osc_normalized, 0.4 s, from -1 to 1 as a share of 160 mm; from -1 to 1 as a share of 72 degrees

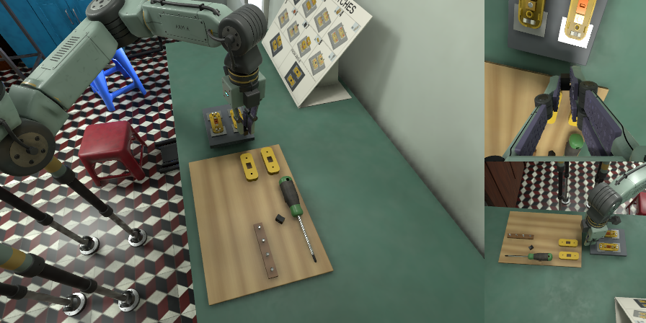R 698 93 85, 0 -1 -100, 93 36 0, 11. Camera 651 -358 552, 5 58 -81, 99 -11 -2

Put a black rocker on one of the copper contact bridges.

[-0.061, 0.467, -0.088, 0.003, -0.001, -0.149, 0.87]
